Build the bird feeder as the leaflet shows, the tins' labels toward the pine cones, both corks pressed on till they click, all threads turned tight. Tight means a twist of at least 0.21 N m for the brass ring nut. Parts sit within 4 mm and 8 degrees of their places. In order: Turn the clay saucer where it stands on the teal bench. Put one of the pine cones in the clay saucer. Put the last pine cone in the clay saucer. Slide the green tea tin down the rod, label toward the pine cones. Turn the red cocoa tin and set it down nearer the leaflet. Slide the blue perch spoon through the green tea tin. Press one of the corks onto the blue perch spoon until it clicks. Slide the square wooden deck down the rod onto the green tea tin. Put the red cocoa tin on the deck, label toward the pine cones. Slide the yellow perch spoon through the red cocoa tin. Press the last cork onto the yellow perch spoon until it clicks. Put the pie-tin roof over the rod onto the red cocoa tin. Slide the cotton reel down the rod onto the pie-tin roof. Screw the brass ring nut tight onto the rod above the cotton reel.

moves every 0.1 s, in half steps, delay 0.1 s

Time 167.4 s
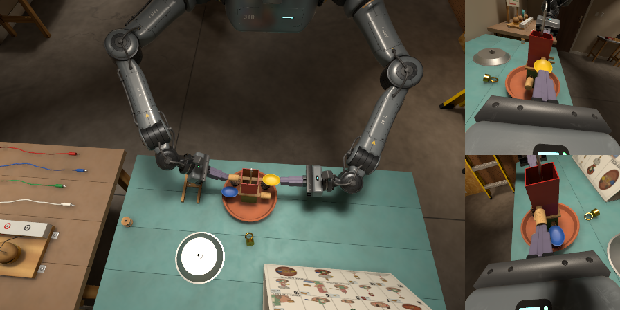C561 R488716347585552490489500401000e411643424 L534713343402518510510500600000e624658406

R493502500 L506500499502500501540
L504502498500500500540
L502500501500500500540
L500500500500500500536
hold
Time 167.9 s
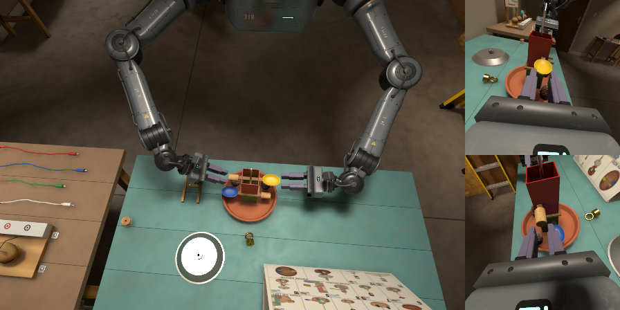C561 R487717347586551491489500401034e411643424 L535713343402517510510500599039e624658407

hold
hold
R503498500 L497500500
R514498498 L483500503
R525498496 L470502503
R530498497 L462502504
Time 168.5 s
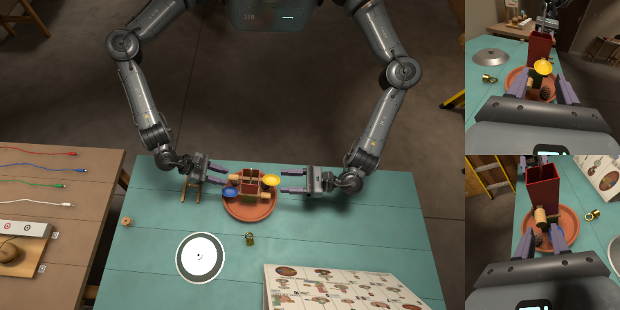C561 R489716347586551491489500401034e412643423 L532713343402517510510500599054e623659406

R527498497 L459502505
R516500499 L462502504
L470502503
L484502501
hold
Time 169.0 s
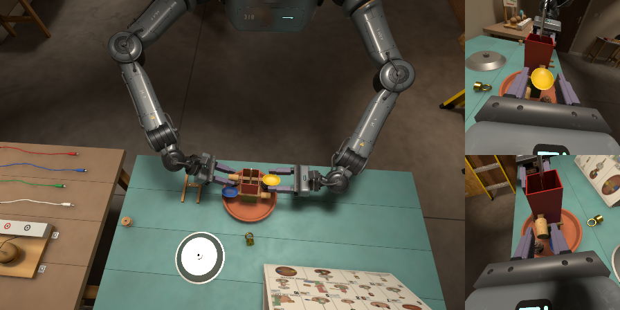C561 R494716347586551491489500401034e413644422 L523714344402517510511500599054e619660405

hold
R500500500500500500479 L500500500500500500478
hold
hold
hold
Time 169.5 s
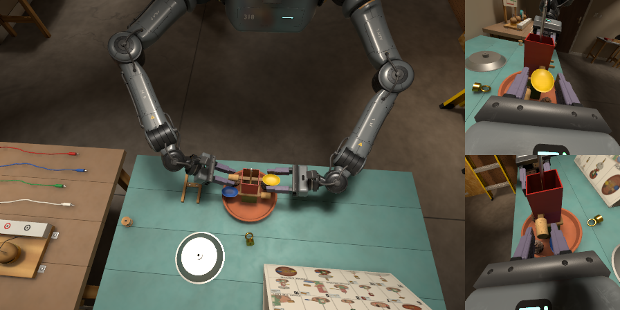C561 R494716347586551491489500401023e413644422 L523714344402517510510500599042e619660405

hold
hold
hold
R497500500 L503500500500500500492
R496500499500500500490 L506500499
hold
hold
R493500500 L506500499
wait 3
R498500499 L504500498
R501500498500500500515 L503498500500500500517
hold
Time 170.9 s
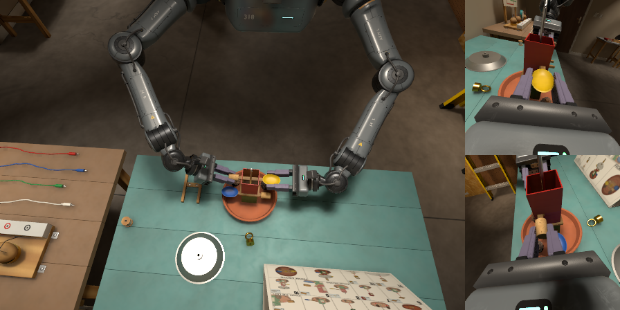C561 R494716347586551491490500401021e413644422 L523714344402517510510500599039e619660405

hold
R500500500 L500500500
hold
hold
hold
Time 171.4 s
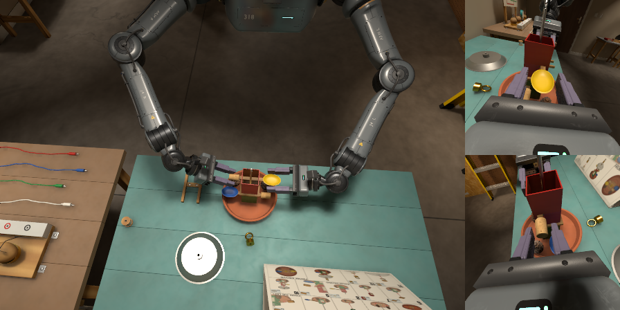C561 R494716347586551491490500401036e413644422 L523714344402517510510500599056e619660405

hold
R480482503500502500500 L520490497
R462466507500504500500 L541480495
R453464517502514504500 L552464496501492496500
R456474530505526506500 L550452500504484491500
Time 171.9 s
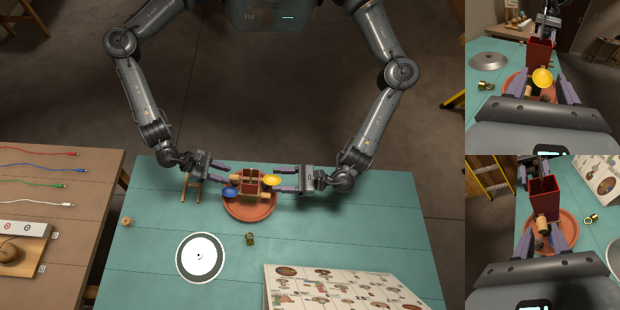C561 R487710348584552487484500401036e407640427 L530709343402518508508499600056e626656406

R458484536504534508500 L542446504507478488500
R463490537504536508500 L530446510507474483500
R464490535505536506500 L529448514507472483500
R462490534504536505500 L537454517506470485500
R463490537502536504500 L547468524508468486500
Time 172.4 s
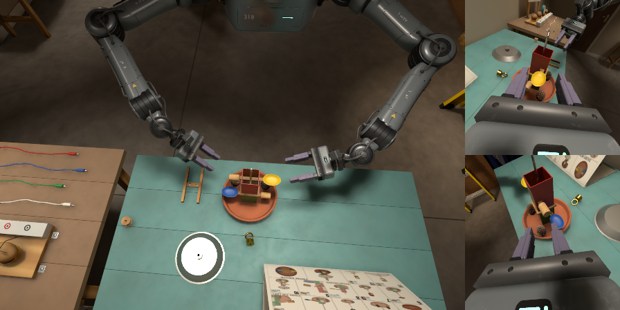C561 R476707358572559462452502412036e392637447 L540695346407532485482494598056e647643417

R463490537502536504500 L552480531508470486500e560466557
R463490537502538504500 L556488532508470486500e553470556
R464490535500538503500 L559490531507468488500e551474562
R463490537499538502500 L559496534506468489500
R462490539500536500500 L559500534506468489500
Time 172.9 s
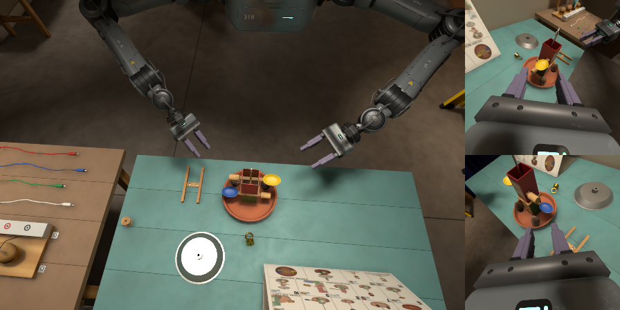C561 R466704369552561440424500435036e385635465 L556692354420545461452491587056e662636434

R461490536498536499500 L561502532506468489500
R461490536496538499500 L561504532503468490500
R463488537496536499500 L562506533503466490500
R464490535497534498500 L561508535504466491500
R471492526497528498500 L559510534503466492500
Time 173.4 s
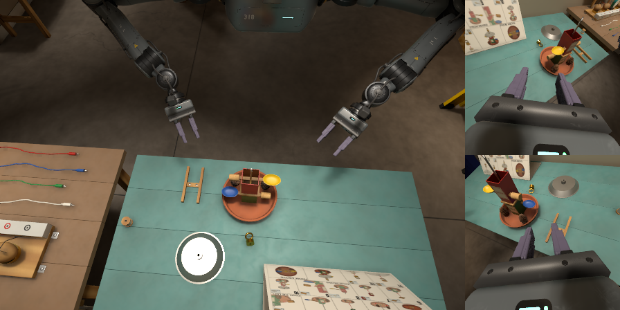C561 R456701379529558424407500464036e382633480 L573693364441554440427494568056e670633452

R480494520498518499500 L561514532502466491500
R490496510500510500500 L556522529500468493500
L548528526499470494500
L536526519499476494500
L525520513501484496500
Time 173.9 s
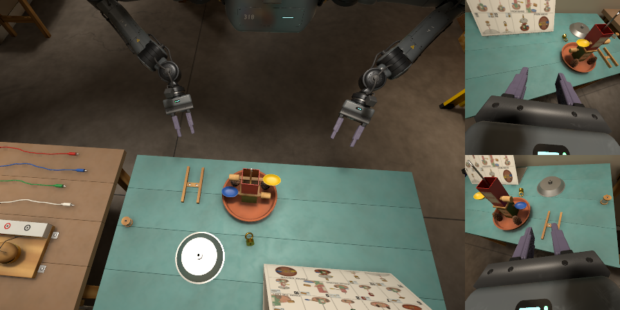C561 R453700381522558421404500473036e382632483 L587699371463557426410499544056e673632463

L514512505501492498500
L504502501500496500500
hold
L497500500
R500502500
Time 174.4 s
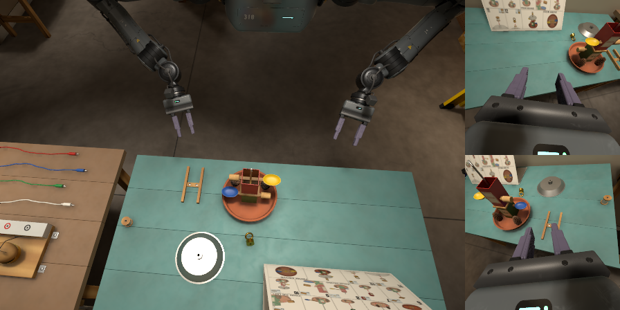C561 R453700381523558421404500473036e382632483 L589700372467557425408500540056e673632463

R500510500e500508500 L500510500e500508500
R500526500e500524500 L500526500e500524500
R500540500e500538500 L500542500e500538497
R500548500e500542497 L500548500e500542497
R500546500e500540497 L500546500e500540497
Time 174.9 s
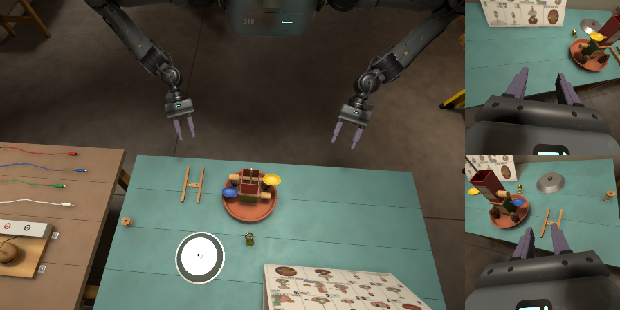C561 R453710381523558422404500473036e382640483 L589710372467558425408500540056e673640463

R500538500e500538500 L500540500e500538500
R499534502e500536503 L500532500e500536503
R500522500e500532507 L500522500e502532507
R500508500 L500508500
hold
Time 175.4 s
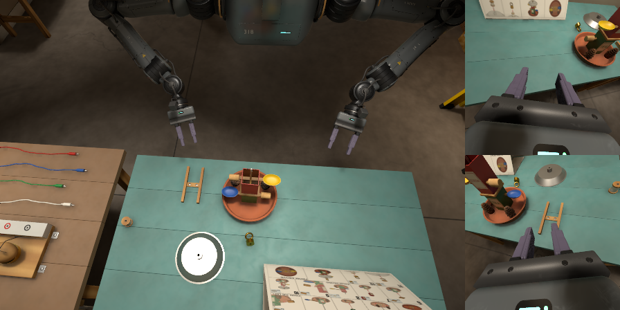C561 R453716382523558422404500473036e382648484 L589716372467557425408500540056e673648463

hold
L500502500
hold
R501502488
R505506464497502500500
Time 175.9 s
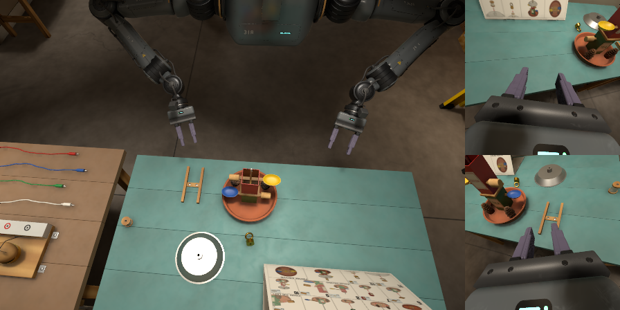C561 R453716381523558422404500473036e382648483 L589716372467558425408500540056e673648463

R509508437497506500503e507514433
R513512415498508499500e515512409
R512512399497510500505e521514401
R513514395497510500500e528522404
R514514396497510500500e535524409
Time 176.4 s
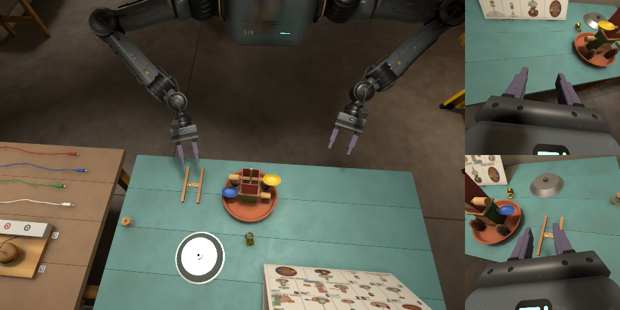C561 R456719357517555419402500480041e387653459 L588715372467557425408500540056e673648463

R513514398498510499500e540518412
R513514398498510499503
R513514395497510500500
R514514396497510500500
R513514398497510500500
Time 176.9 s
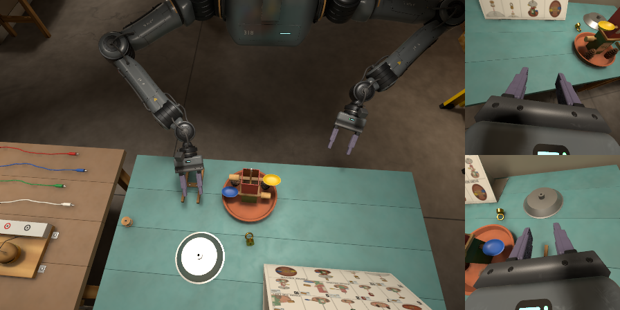C561 R460723328509554416401500489044e399658437 L589715372467557425408500540056e673648463

R513514398497508500504
R513514398497510500500e569512434
R512514399497510500500
R514514401497510500500
R511514414498508499500
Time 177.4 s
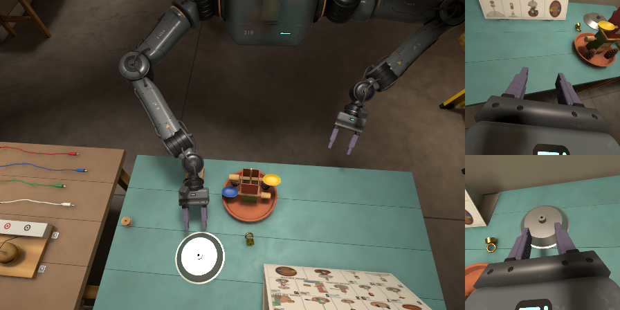C561 R463726300502552414400500498048e419663418 L589715372467557425408500540056e673648463

R507510436500506500500
R502506460499504502503
R500504483
hold
hold
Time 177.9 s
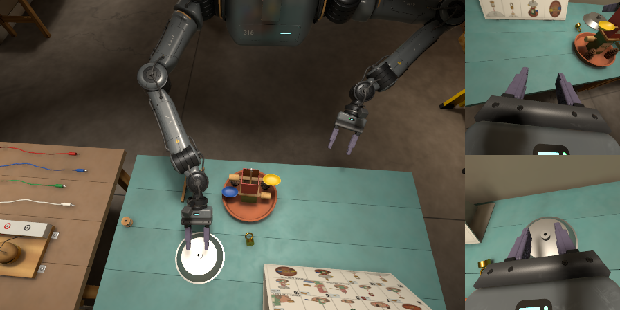C561 R464728290499551414400500501048e430665413 L589716372467558425408500540056e673648463

hold
hold
hold
hold
R499514492
R499530482
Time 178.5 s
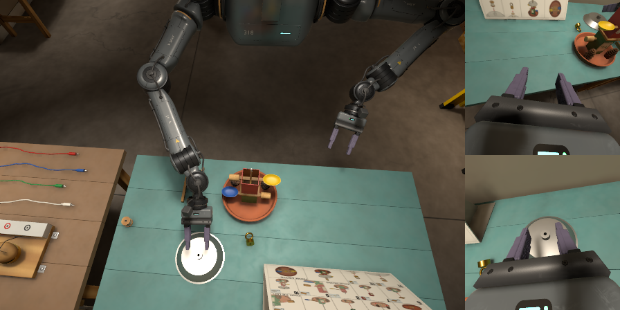C561 R464728290499551414400500501051e431666413 L589716372467557425408500540056e673648463

R499538477
R499538477
R498532479501502498500
R497528483
R500516490
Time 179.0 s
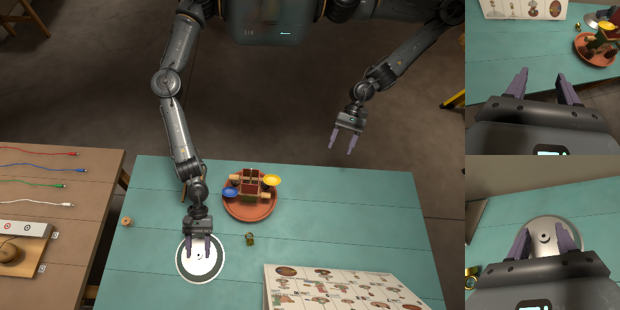C561 R464738284499552415400500502051e443672410 L589715372467558425408500540056e673648463

hold
hold
R497500500500500500464
hold
hold
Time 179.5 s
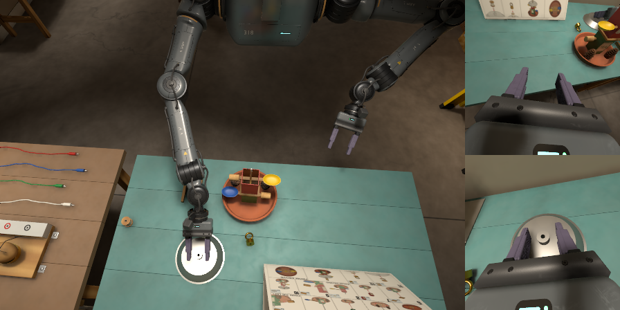C561 R464739283499552414400500502051e444672410 L588716372467557425408500540056e673648463

hold
hold
hold
hold
R500500500500500500492
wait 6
R502474501
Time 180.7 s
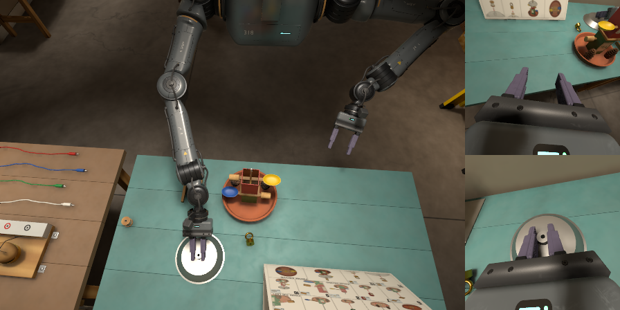C561 R464739283499552414400500502022e444672410 L589715372467557425408500540056e673648463

R502448507500496500500
R507428520502488501500
R513420539504478501500
R519412551504472501500
R521412555504470501500
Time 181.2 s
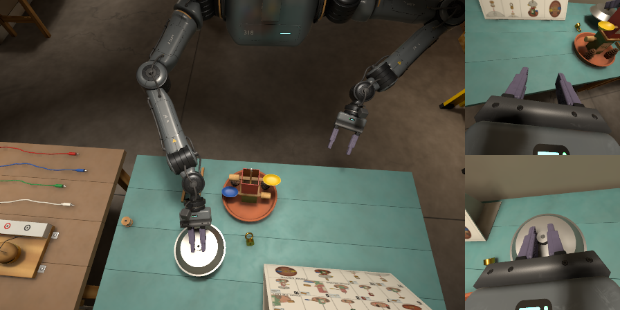C561 R467718293512554417401500485022e425660414 L588716372467557425408500540056e673648463

R524414558504468501500
R525412561506466499500
R524414562504466501500
R524416565503468500500e455452534
R527420572501468498500e456454537
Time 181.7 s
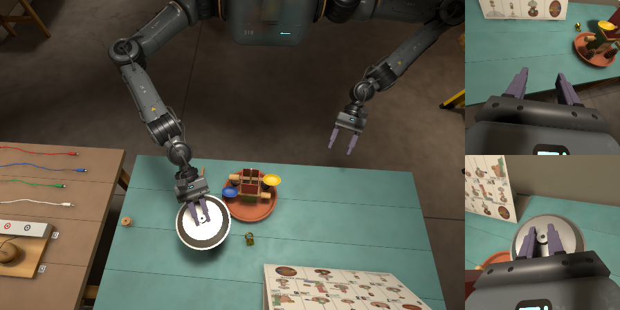C561 R473696308534556424409500459022e409646424 L588715372467557425408500540056e673648463

R529424576501466498500
R528436583501466498500
R530440587500466497500
R532454595498466499500
R534466602497468498500
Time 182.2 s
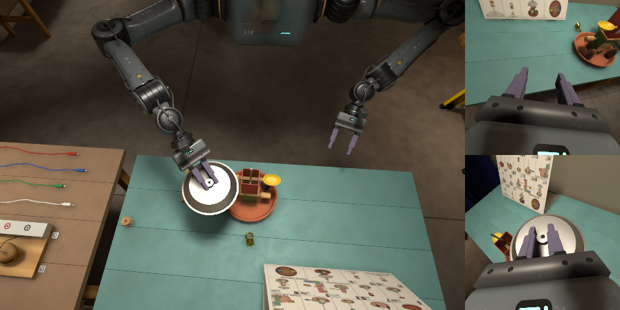C561 R482678334557555439427500431022e398639436 L589715372467557425408500540056e673648463

R534478602498468496500
R533484597498470496500
R525488578498476496500
R518494556498482496500e485500527
R510498530e491494516
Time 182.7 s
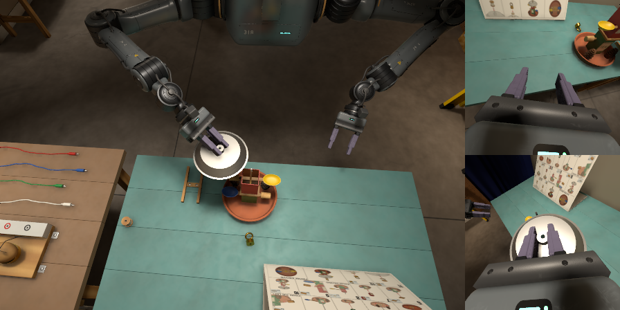C561 R488675354570552451443500418022e391640447 L589716372467558425408500540056e673648463

Re496496505
hold
hold
R521502485
R543502469
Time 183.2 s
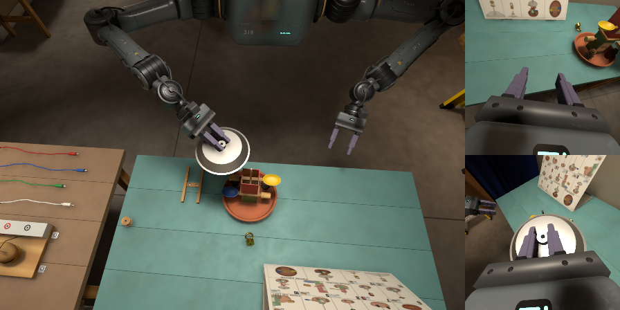C561 R490675354571552452444501417022e392639446 L588716372467558425408500540056e673648463

R558500458499498502500
R562498456
R564500457
R562504459
R549516467
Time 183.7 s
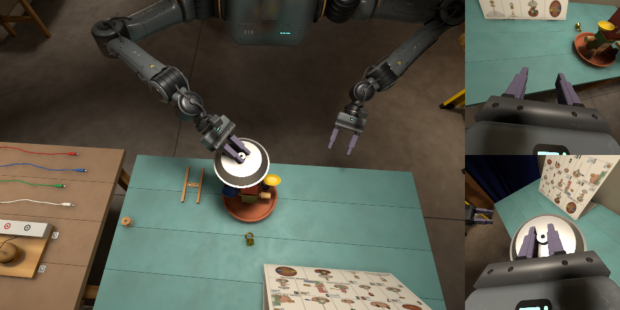C561 R507676343571552453445500417022e404639429 L588716372467558425408500540056e673648463

R531528478
R513534489
R502532497
R500528500
R499522502
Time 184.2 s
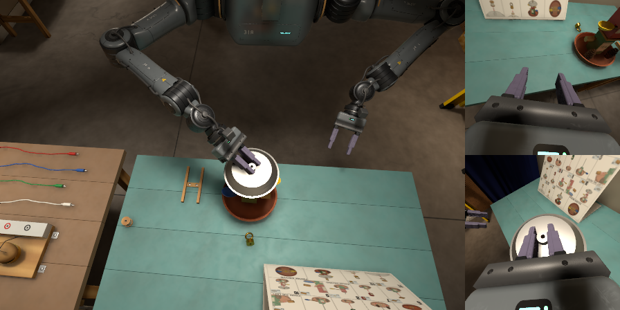C561 R511684339571552452444500417022e408643425 L588716372467558425408500540056e673648463

R500514500
hold
hold
hold
hold
R500514500e500498497
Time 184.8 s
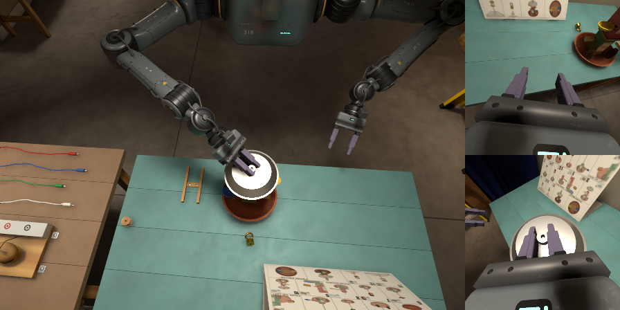C561 R511686339571552452444500417022e408644425 L589715372467557425408500540056e673648463

R500530500
R499542502
R499546502
R500540500
R500530500
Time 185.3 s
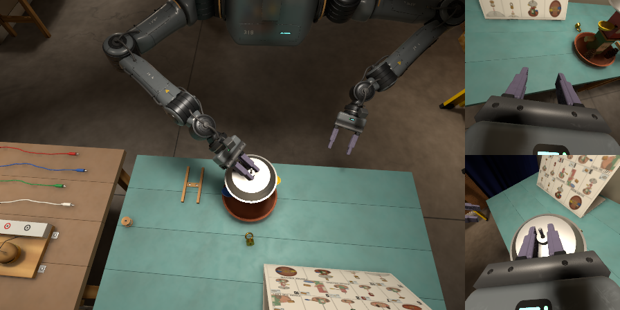C561 R511696339571552452444500417022e408648425 L589716372467558425408500540056e673648463

R500516500
hold
hold
R500506500499500502517
hold
hold
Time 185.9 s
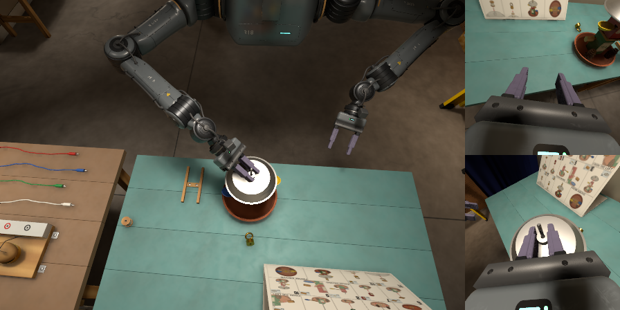C561 R511697339571551452445499417022e408649425 L589716372467557425408500540056e673648463

hold
R499506502
hold
R495504504
R481494513
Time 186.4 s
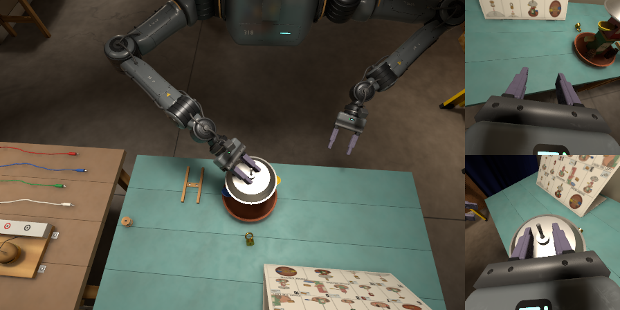C561 R511697339571551452445499417039e408649425 L589715372467557425408500540056e673648463

R463484520502502501500
R437482515503510502500
R416492503506520505507
R407506488508528506500
R402518478508532506513
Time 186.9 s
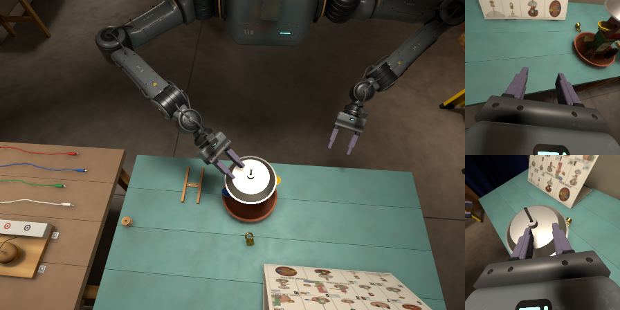C561 R493695341563555445434501425039e399646435 L588715372467557425408500540056e673648463

R400522474506536505500e477494531
R397524474506536505510
R399526475505536504500
R401530476505536504500
R401530476502536504500
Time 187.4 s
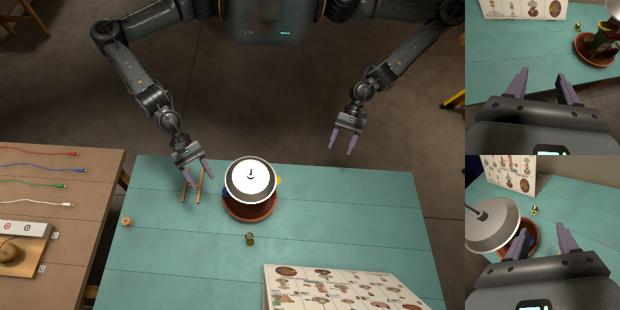C561 R465702335539561431412502452055e394647443 L588716372467558425408500540056e673648463

R401532476502536504500
R402538478500536503500
R405538477499536502500e497510508
R404544479499538502500e498506503
R407542478498538503500e500510500
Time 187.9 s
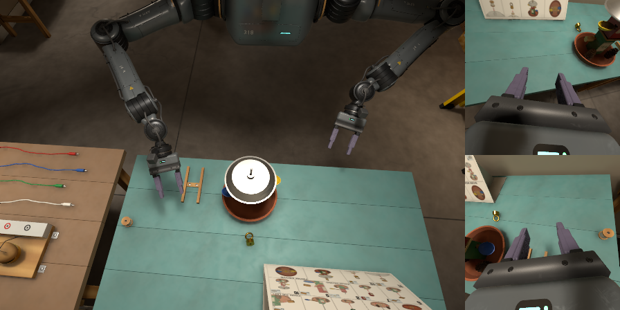C561 R438712328512561422401500484055e392649446 L589716372467558425408500540056e673648463

R408546480496536502500
R408548480494536501500
R409550482494536501500
R410548481492536501500
R414548482492534501500
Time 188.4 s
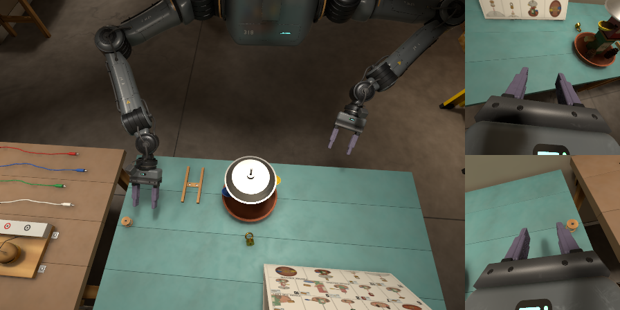C561 R413725323484557420402499519055e394656444 L588716372467558425408500540056e673648463

R419546485492532501500
R437534488492526501500
R456524492494518501500
R478512496
hold
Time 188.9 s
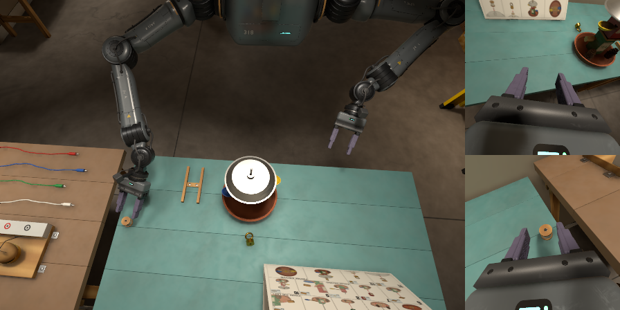C561 R397734320468553421408500538055e397661441 L589715372467557425408500540056e673648463

R500500500
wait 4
R501500498
hold
hold
hold
R498514493500502500500
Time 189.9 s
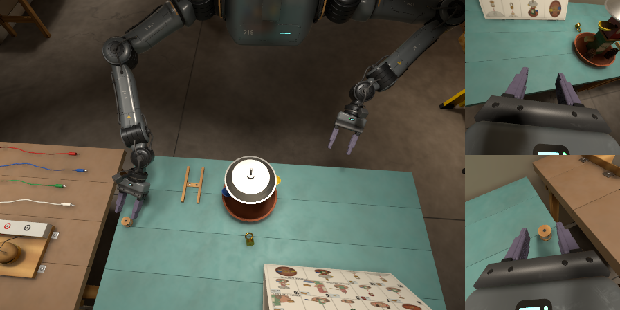C561 R398734320468553421407500538055e398661440 L589715372467557425408500540056e673648463

R493528485
R493536480
R490538480
R490536483
R493528485
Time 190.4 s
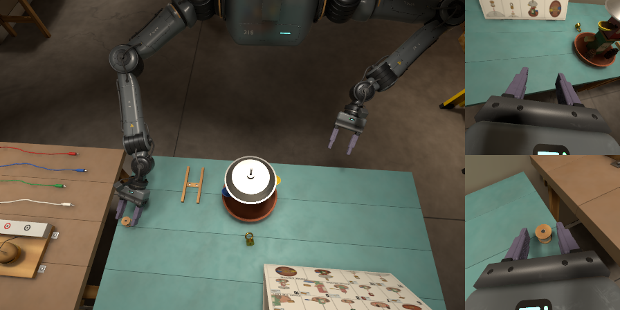C561 R395743315467553422408500539055e403667435 L589716372467558425408500540056e673648463

R496516492
hold
hold
R500500500500502500467
hold
R500500500500500500500
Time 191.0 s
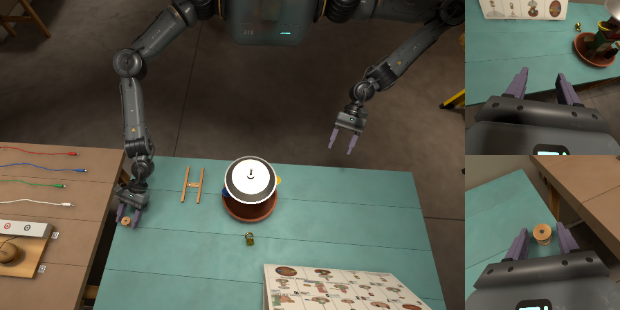C561 R395745314467553422408500539055e405668434 L589716372467558425408500540056e673648463

hold
hold
hold
R501500498
hold
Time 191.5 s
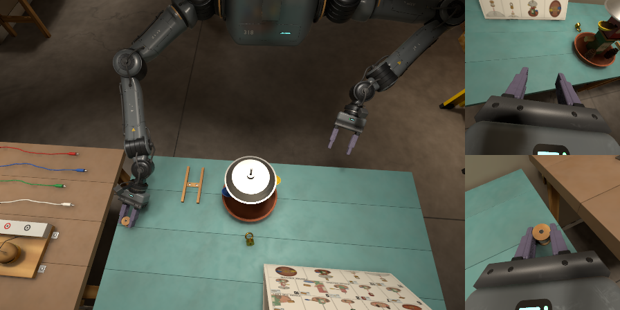C561 R395745314467553422408500539031e405668434 L589716372467557425408500540056e673648463

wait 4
R497500500
hold
hold
hold
R504476501e490480503
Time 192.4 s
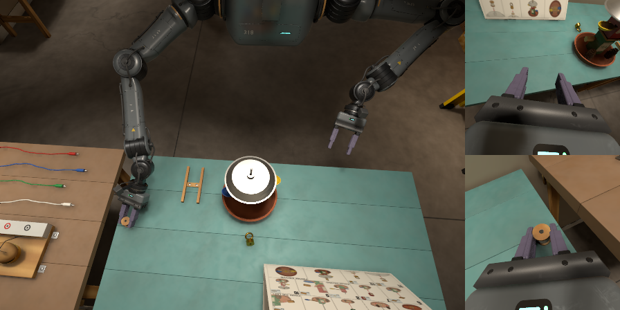C561 R394745314467553422408500539031e405668434 L589716372467557425408500540056e673648463

R514450505500496500500
R538440513503488500500
R565444523504482498500
R586448528504478498500
R595452530504474501500
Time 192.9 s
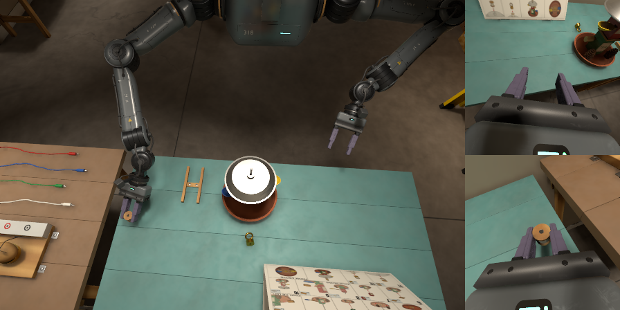C561 R405732318475554420405500530031e397659440 L588716372467557425408500540056e673648463

R595452530504472501500
R595450530504472498500
R593452532502474497500
R596452531503474500500e491476508
R596452531503474500500e495476504
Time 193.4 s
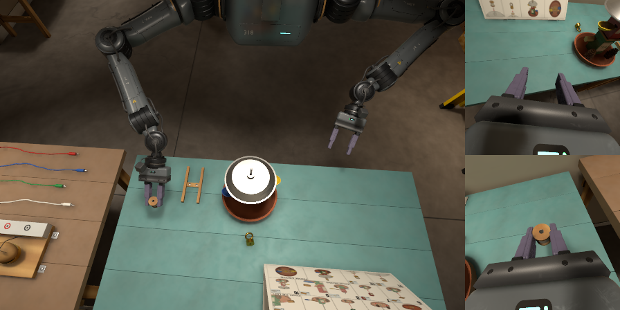C561 R431719326495557418400500505031e393653445 L588716372467557425408500540056e673648463

R596450531501474498500e496478502
R593450532500472500500
R592450533500472500500
R592450533500474497500
R595450533500474497500
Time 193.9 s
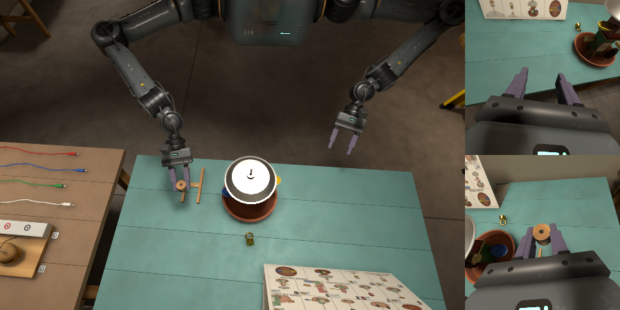C561 R457704335516557420402500480031e393648444 L589716372467558425408500540056e673648463

R595452533498474499500
R595450533497474498500
R592450533497474498500e510478480
R592450533496474499500
R591452532496474499500
